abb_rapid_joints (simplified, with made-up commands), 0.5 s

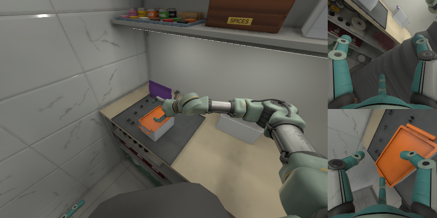R joints 76 41 -87 111 57 -53 -122, 598 -67 188, 62 49 -61, -45 -42 -79, 90, tips 0 -53 147, 46 26 146, -46 26 146. L joints -58 25 31 138 -90 67 -118, 181 218 112, 52 -79 -32, -9 -43 90, 142, tips 0 82 147, 71 -41 147, -71 -41 147. Torso joints 457. Base. Camera 106 -13 640, 73 -12 -67, -17 -99 0
T_ROB_R: MoveAbsJ [75.8,41.1,-87.1,110.8,56.9,-53.2,-122.4], v10, fine, tool0;
T_ROB_R: g_MoveTo 89.9;
T_ROB_R: Set_thumb [0.0,-53.1,146.7];
T_ROB_R: Set_index [46.0,26.5,146.3];
T_ROB_R: Set_middle [-45.7,26.1,146.3];
T_ROB_L: MoveAbsJ [-57.8,25.5,30.8,137.7,-89.7,67.0,-117.9], v10, fine, tool0;
T_ROB_L: g_MoveTo 142.1;
T_ROB_L: Set_thumb [0.0,82.0,146.6];
T_ROB_L: Set_index [71.1,-41.1,146.5];
T_ROB_L: Set_middle [-71.1,-41.1,146.5];
Set_torso [456.7];
Set_base [0.0,0.0,0.0];

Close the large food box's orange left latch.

T_ROB_R: MoveAbsJ [76.2,36.1,-92.8,119.2,47.5,-62.4,-129.0], v150, fine, tool0;
T_ROB_R: g_MoveTo 90.3;
T_ROB_R: Set_thumb [0.0,-53.4,146.7];
T_ROB_R: Set_index [46.4,26.2,146.3];
T_ROB_R: Set_middle [-45.7,26.2,146.3];
Set_base [-0.1,0.0,0.0];
